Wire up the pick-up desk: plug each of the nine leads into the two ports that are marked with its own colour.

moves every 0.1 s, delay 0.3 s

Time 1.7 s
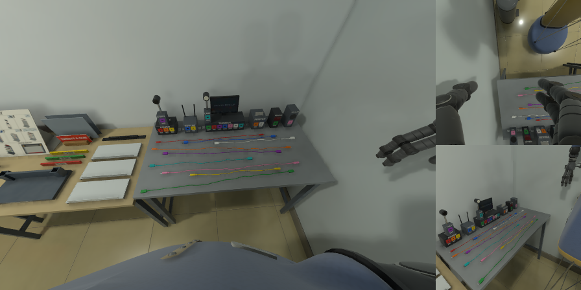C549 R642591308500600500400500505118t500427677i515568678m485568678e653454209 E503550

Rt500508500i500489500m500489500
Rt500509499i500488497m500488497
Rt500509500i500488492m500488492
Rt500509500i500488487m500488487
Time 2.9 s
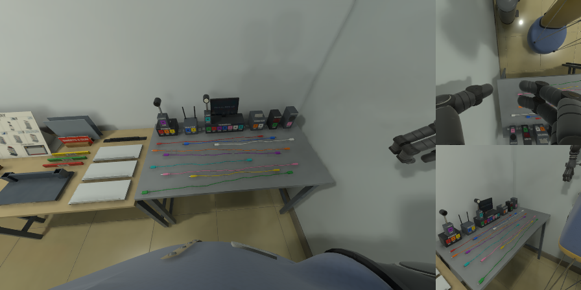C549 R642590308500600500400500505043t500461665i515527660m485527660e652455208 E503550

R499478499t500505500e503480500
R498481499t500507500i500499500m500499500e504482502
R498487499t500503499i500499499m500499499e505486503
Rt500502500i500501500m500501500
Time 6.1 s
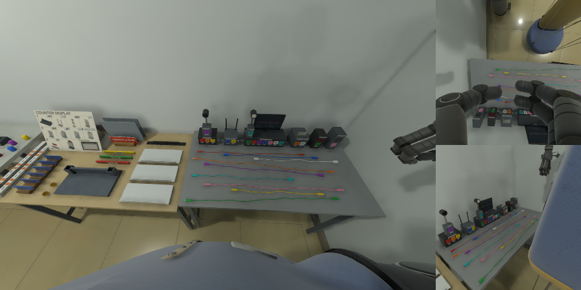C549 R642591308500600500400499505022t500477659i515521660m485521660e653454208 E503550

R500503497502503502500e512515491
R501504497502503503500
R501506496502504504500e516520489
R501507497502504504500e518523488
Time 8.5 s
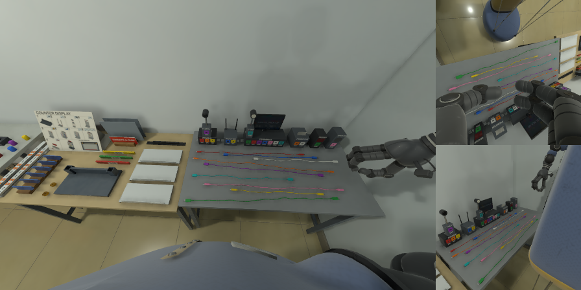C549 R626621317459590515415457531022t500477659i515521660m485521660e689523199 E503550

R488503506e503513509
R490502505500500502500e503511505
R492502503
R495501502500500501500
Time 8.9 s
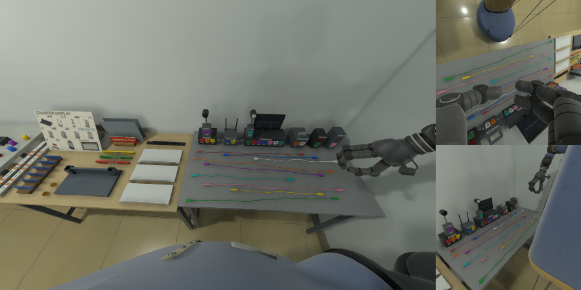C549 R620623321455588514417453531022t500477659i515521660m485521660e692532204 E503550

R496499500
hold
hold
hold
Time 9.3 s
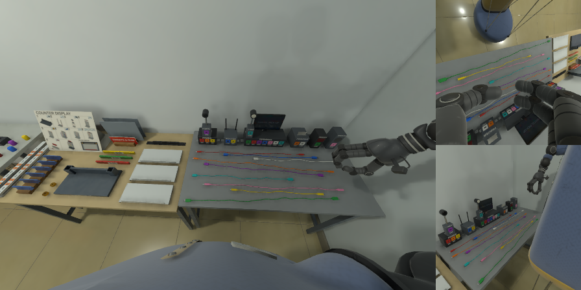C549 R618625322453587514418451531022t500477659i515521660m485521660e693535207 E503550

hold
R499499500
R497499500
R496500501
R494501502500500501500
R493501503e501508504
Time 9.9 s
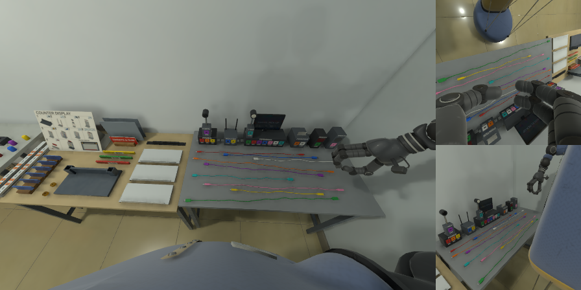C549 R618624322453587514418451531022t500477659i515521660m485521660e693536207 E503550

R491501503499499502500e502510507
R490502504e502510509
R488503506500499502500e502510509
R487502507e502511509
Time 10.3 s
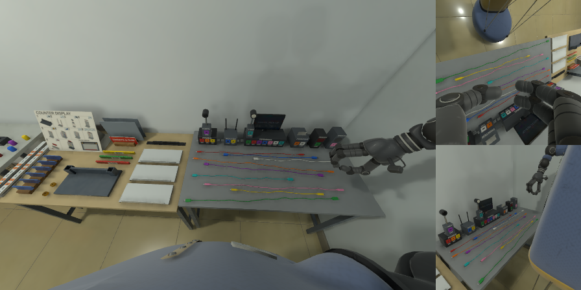C549 R616625324453587514419451531022t500477659i515521660m485521660e693538209 E503550

R486502507500499502500e502512511
R484503507499499502500e502514515
R483503508499499502500
R481503509499498502500
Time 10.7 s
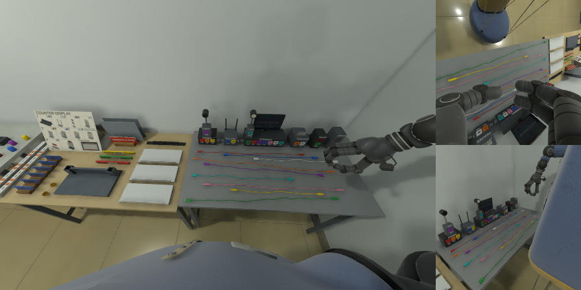C549 R612627326450586513420449530022t500477659i515521660m485521660e694543213 E503550

R480503510499498502500
R479502511499498502500
R478502511499498501500
R476501511499498501500
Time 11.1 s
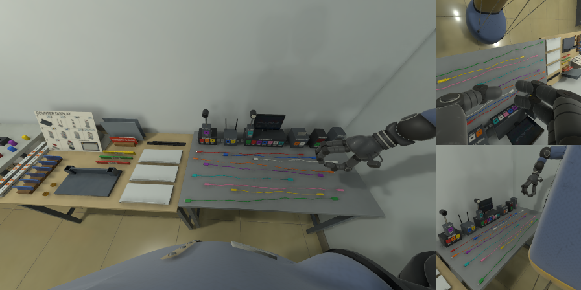C549 R605629330447584511421447530022t500477659i515521660m485521660e695549221 E503550

R475501512499497501500
R475500512499497501500e499510527
R475500512499497500500e498506530
R473498513499497500500e497503533
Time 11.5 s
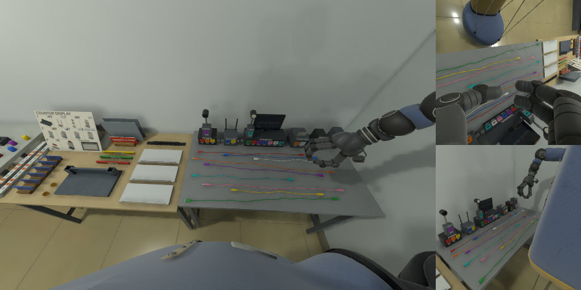C550 R596630335445583507421446528022t500477659i515521660m485521660e695555233 E503550

R470498514499496499500e495503539
R470497514499495499500e493503538
R473497511499496498500e493499534
R475497510499496497500e492496535
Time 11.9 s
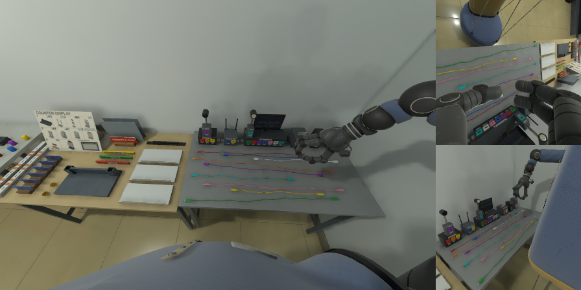C550 R587630340444583504420445526022t500477659i515521660m485521660e694558245 E503550

R476495510500496497500e492496535
R476495510500496497500e491493534
R476495510499496496500e489489535
R477495510499496495500e487487537
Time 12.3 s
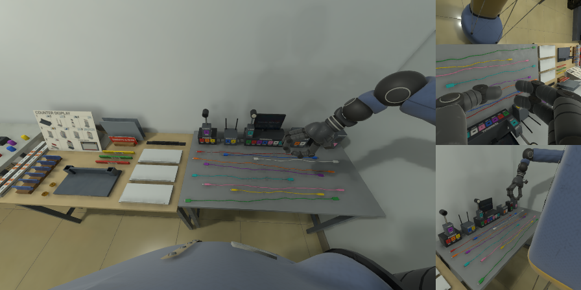C550 R576629345447584499417448522022t500477659i515521660m485521660e691557262 E503550

R479492510500496495500e486486534
R480491510500496494500e487481534
R482495507500497494500e484482531
R484493507501497493500e485481529
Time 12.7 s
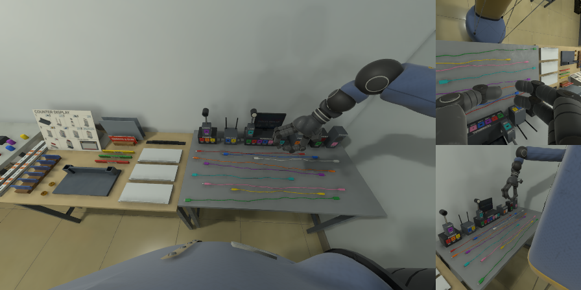C550 R567626349451587495414453517022t500477659i515521660m485521660e687551278 E503550

R486490508501497493500e484477528
R487493507501497493500e483477526
R489492507501498493500e483475523
R490492507501498492500e484473522
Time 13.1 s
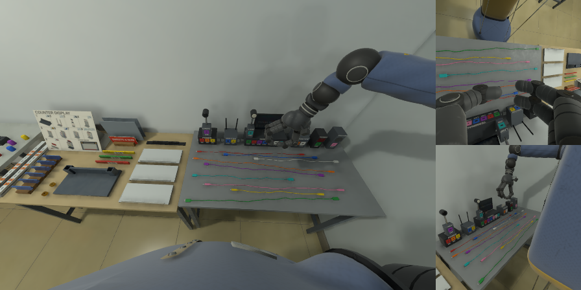C550 R560626353459591493409460513022t500477659i515521660m485521660e680545292 E503550

R492491507501498492500e482473521
R493491507502498492500e483474518
R495491507502499493500e483475515
R496491506502499493500e484475513
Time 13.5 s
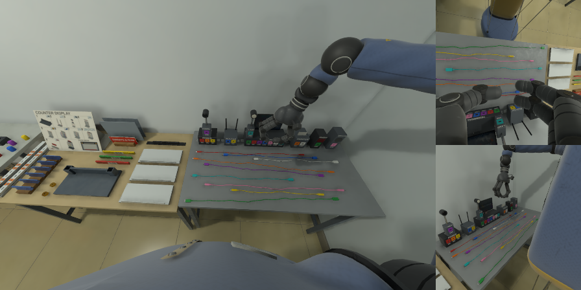C550 R557624357469595492405470509022t500477659i515521660m485521660e673534303 E503550

R497491505502499493500e484477512
R498491505502499493500e484478511
R498491505502500493500e484478510
R499491505502500493500e485479509
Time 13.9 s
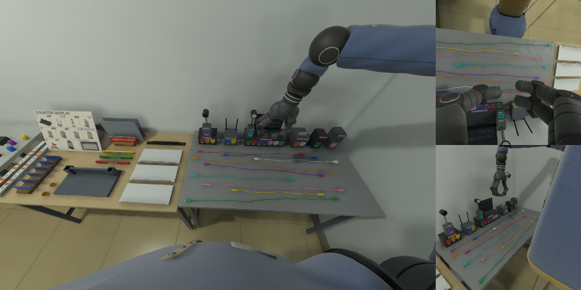C550 R555620360479598494402479507022t500477659i515521660m485521660e665523310 E503550

R500492505502500494500e487480506
R500492504501500495500e489483505
R500493503501500495500e490487505
R500493503502500496500e491488503
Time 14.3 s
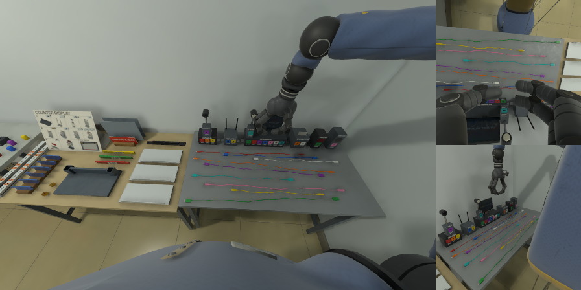C550 R555617362489599496401489506022t500477659i515521660m485521660e658513315 E503550

R500494503502500496500e493489502
R500494502501500497500e494490501
R500495501501500497500
R500496501
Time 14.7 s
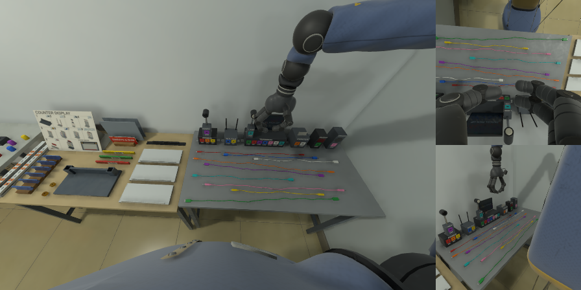C550 R556615364495600498400495506022t500477659i515521660m485521660e654506317 E503550

R499497500
hold
hold
hold
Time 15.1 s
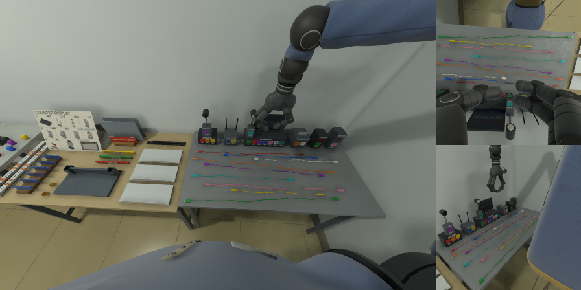C550 R557613366499600500400499505022t500477659i515521660m485521660e651502318 E503550

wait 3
E497500
E481500
R498498499 E457500
E440501
E443501
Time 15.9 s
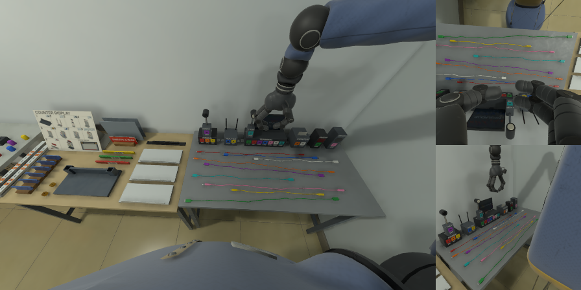C550 R556613366499600500400499505022t500477659i515521660m485521660e651502318 E503550

R499499499
hold
hold
hold
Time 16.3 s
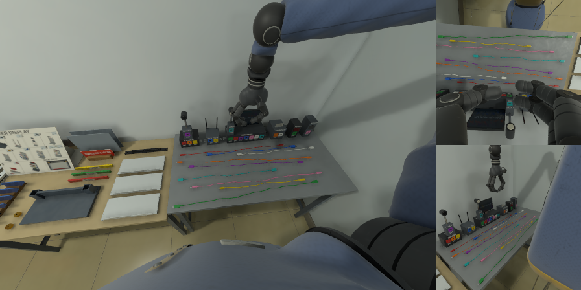C550 R529613374499600500401499486022t500477659i515521660m485521660e630502346 E492550

hold
hold
hold
R507505502500503499500e504495496
R516513507500507499500e509494492
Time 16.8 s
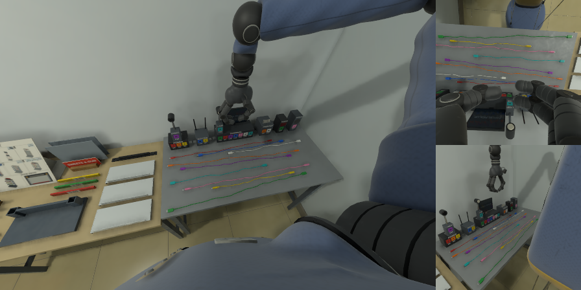C550 R519613376499600500402499480022t500477659i515521660m485521660e622502354 E488550

R530524513501513500500e521508490
R540533518501518500500e532524490
R548538521501520500500e536532489
R548539522501521500500e534531488
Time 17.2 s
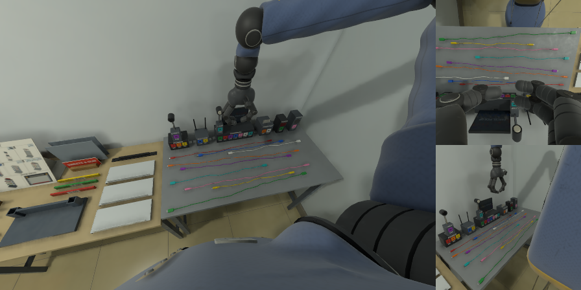C550 R524617379500600500401500486022t500477659i515521660m485521660e623500353 E488550

R543535520501519499500
R539532517502518499500
R540533518502518499500e527535489
R544536520502519499500e527536488
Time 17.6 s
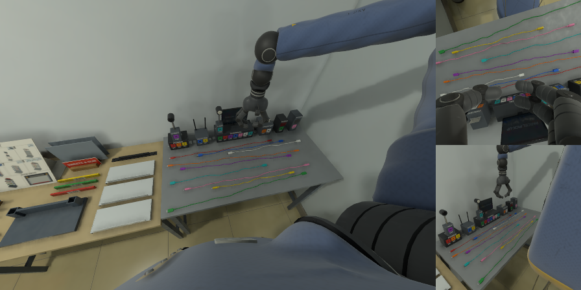C550 R543633388499600500401499515022t500477659i515521660m485521660e636511348 E488550

R548539521501520499500e523531488
R548539522501521499500e521527488
R547538522501521499500e517525490
R547538522502521499500e513523492
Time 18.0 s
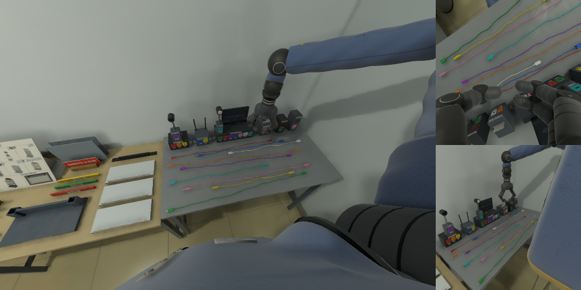C550 R561648396500600501409500541022t500477659i515521660m485521660e646523344 E488550

R548538523502521499500e511522493
R548539523502521499500e510524494
R548539522501521499500e506522497
R548539523502521499500e504522499
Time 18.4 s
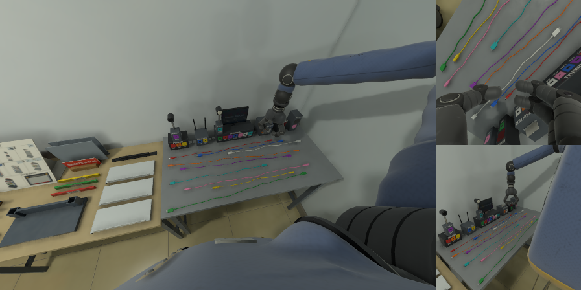C550 R581665406501600501425501566022t500477659i515521660m485521660e653533340 E488550

R546538524502520499500e501523502
R543537523502520499500e496522506
R536535521501518499500e495527507
R530530520501515499500
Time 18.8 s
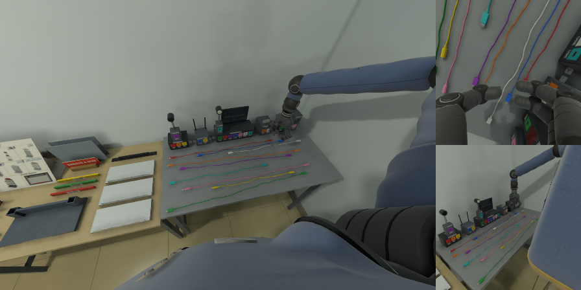C550 R602682416503600501448501586022t500477659i515521660m485521660e655542338 E488550

R523522516501511499500
R514515511502508499500e497523502
R507507505502505500500
hold
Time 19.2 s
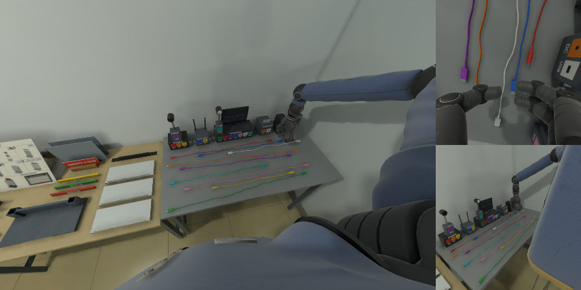C550 R617697424504600500470501596022t500477659i515521660m485521660e654551340 E488550

R499498500
hold
hold
hold
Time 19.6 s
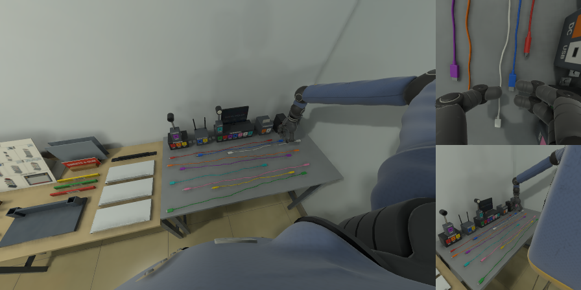C550 R620700427503600501476500597022t500477659i515521660m485521660e654556340 E488550

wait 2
R499498500
hold
R499498499
hold
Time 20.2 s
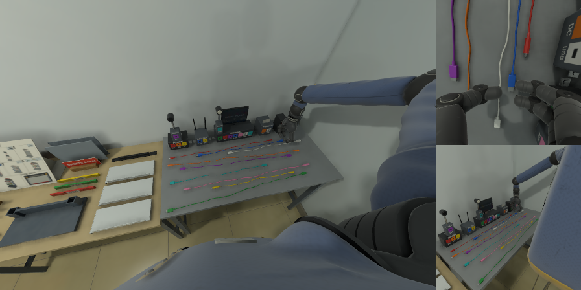C550 R620700427504600501476500597022t500477659i515521660m485521660e654556340 E488550

R499499499
R493506499502501502500
R487515499504502504500
R488520498505502504500
R491519499t500505500i500496500m500496500
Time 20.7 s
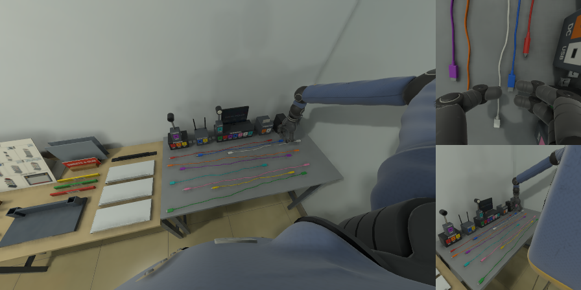C550 R620700427504600501476500597022t500477659i515521660m485521660e654556340 E488550

R495514499502501501500t500506500i500495500m500495500
R497508499i500495500m500495500
Rt500501500i500495500m500495500
R499502499t500498501i500495500m500499500
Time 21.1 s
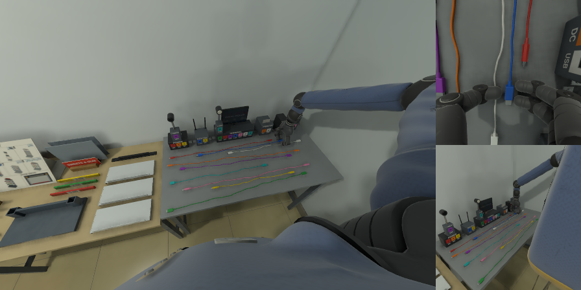C550 R616708427499600506479494597020t500478659i515521660m485521660e654561339 E488550

Ri500495500
Ri500495500m500501500
Rt500498501i500498500
Rt500507498i500495497m500493497
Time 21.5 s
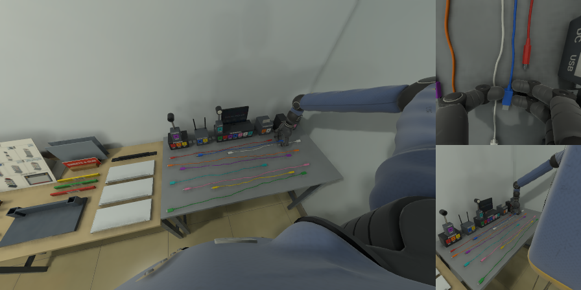C550 R615709427499600506479494598011t500482658i515515660m485516660e654562340 E488550

Rt500514493i500489493m500486493
Rt500520489i500484490m500482490
hold
Rt500519489m500483491
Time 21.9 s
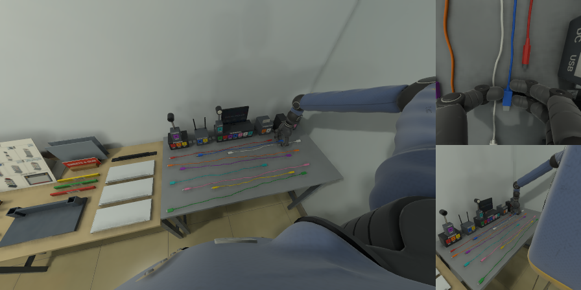C550 R615710427499600506479494598010t500481657i515511660m485516660e654562340 E488550

Rt500520489
Ri500485491
R499500500
R499497500
R499492500501499500500
R497481495500494501500e504489496
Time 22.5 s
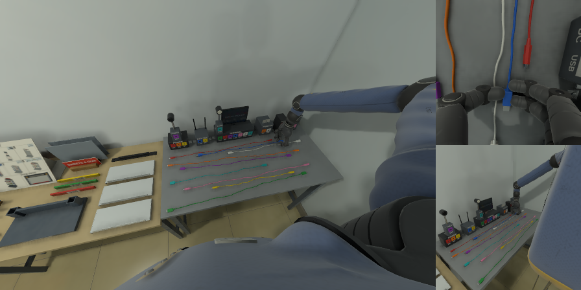C550 R615710427499600506479494598007t500483657i515509659m485514660e654562340 E488550

R494469488500488501500
R487461481500481500500
R479461476499476500500
R463470477498471500500
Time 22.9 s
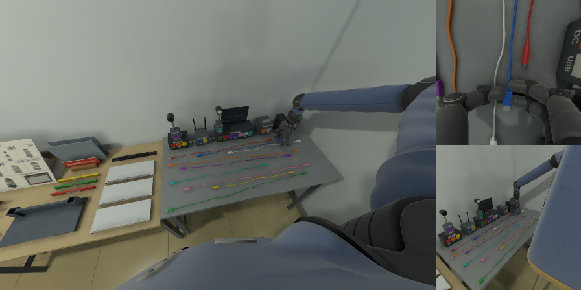C550 R615707426499600506476494597007t500483657i515510659m485515660e655560338 E488550

R449483479498467500500t500520488i500484491m500481490e489489513
R438493480498466499500e478491524
R436498481498467499500e473494528
R433499481498467500500e472502528
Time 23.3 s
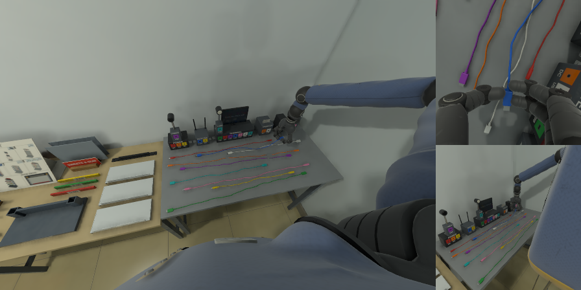C550 R606693419497600505446494584007t500483657i515510659m485515660e660553334 E488550

R434499481498468500500e473512526
R433499482498467500500e468511529
R435500486499467499500e461503533
R434499494499468499500e453498537
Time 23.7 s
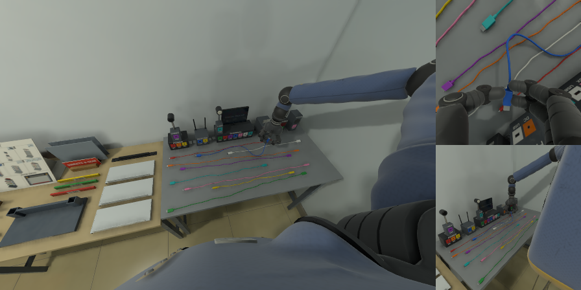C550 R581692411496600501413496549006t500483658i515510659m485515660e651550344 E488550

R435501500499470499500e448500536
R445505510499475500500
R461509518500482500500
R477511522500491500500e468508518
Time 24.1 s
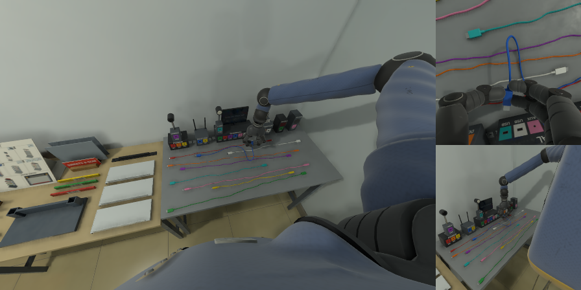C550 R553692406498600499400498504006t500483658i515510659m485515660e634552357 E488550

R487512520e476509512
R493509516e485508507
R496505509e491506505
R499502504
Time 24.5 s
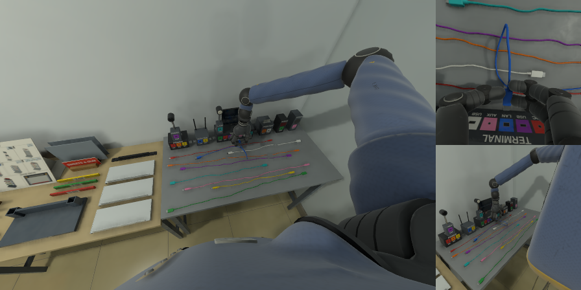C550 R536696412500600497403499477006t500483658i515510659m485515660e617553368 E488550

hold
hold
hold
R499497502
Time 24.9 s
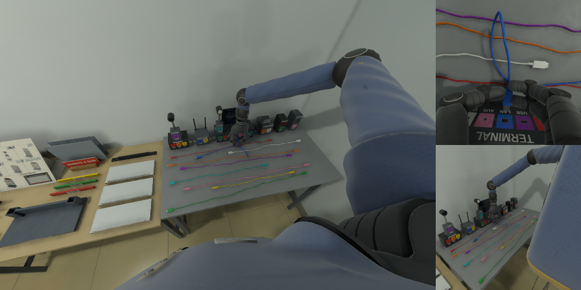C550 R534699417499600497403499477006t500483658i515509659m485515660e613554370 E488550

R498497506
R497497509500499500500
R497497510
R498498508
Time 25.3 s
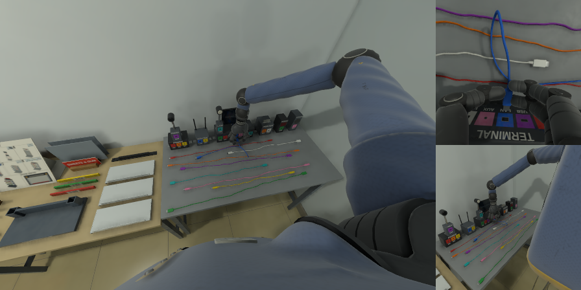C550 R534699418499600497403499477006t500483658i515509659m485515660e612554370 E488550

R499499506501500500500
R499499504
R498498504
hold
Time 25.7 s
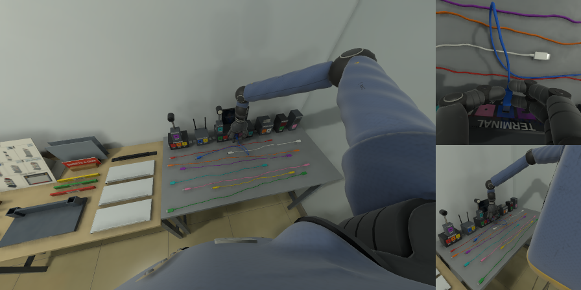C550 R534698422499600497403498476006t500483658i515509659m485515660e610555371 E488550

R499498501
hold
hold
hold
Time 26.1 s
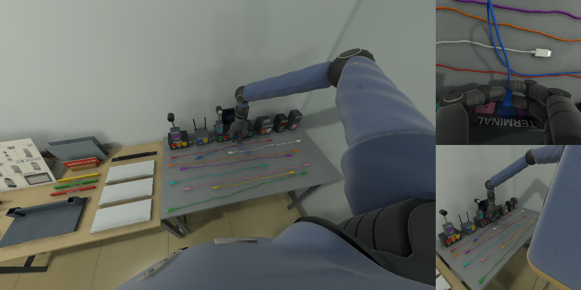C550 R533698423499600497403498476006t500483658i515509659m485515661e609555371 E488550

R499498502
R498498504
R498498506
R497498507
R497498508
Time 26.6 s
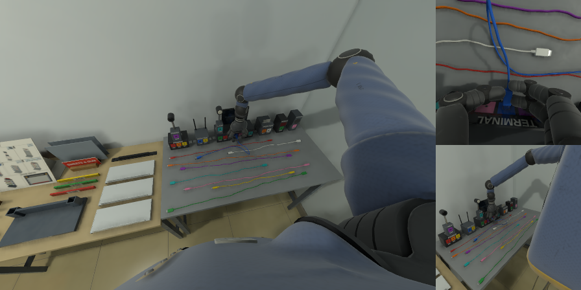C550 R533698424499600498403498476006t500483658i515509659m485515661e609555371 E488550

R497498509
hold
hold
hold
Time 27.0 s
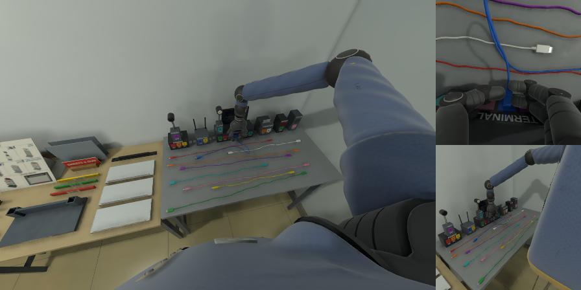C550 R533699426499600497403498476006t500483658i515509659m485515661e608556372 E488550

R499498502t500519488i500486492m500483490
R499498499t500509494i500496496m500492494
Rt500498499i500508500m500503498
R499498499t500494501i500512501m500507499
Rt500493502i500513502m500507500
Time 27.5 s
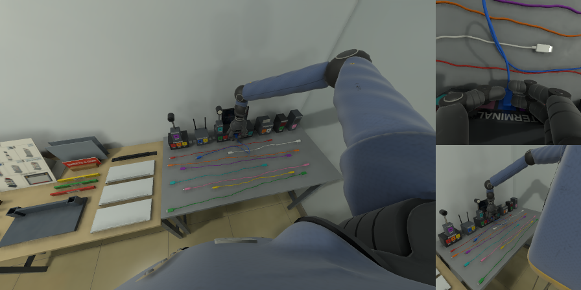C550 R533699426499600498403498476006t500483658i515509659m485515661e608556372 E488550

Rt500494502m500506501
Rt500498500i500503500
hold
Ri500499500m500499500
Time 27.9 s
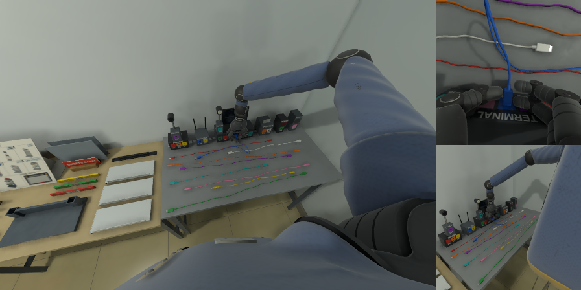C550 R533699426499600498403498476021t500478659i515520660m485521660e608555372 E488550

Rt500501500
R500496498
R500491497
R501485490e506492498
R503479477e515487494
R501478465500496500500e518486492
